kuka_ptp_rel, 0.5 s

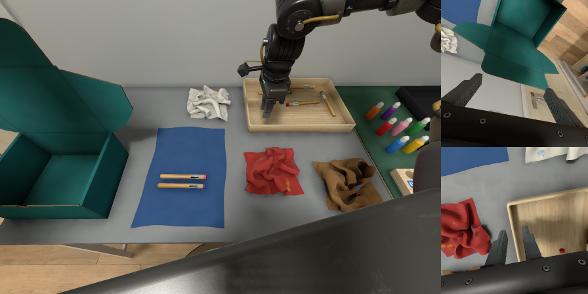R joints 116 34 -117 110 -72 16 83, 504 -260 100, 0 0 -100, 98 -18 0, 26. L joints 168 25 -129 101 -79 41 149, 471 287 466, 40 13 -91, -3 99 13, 110. Torso joints 628. Base. Head -14 55. Camera 120 -17 513, 56 -14 -82, -24 -97 0

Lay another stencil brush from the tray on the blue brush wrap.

R: PTP_REL {A1 1.14, A2 6.13, A3 -6.35, A4 -13.54, A5 -1.19, A6 2.55, A7 -22.27}
L: PTP_REL {A1 0.00, A2 -0.07, A3 -0.06, A4 -0.17, A5 -0.03, A6 0.06, A7 -0.15}
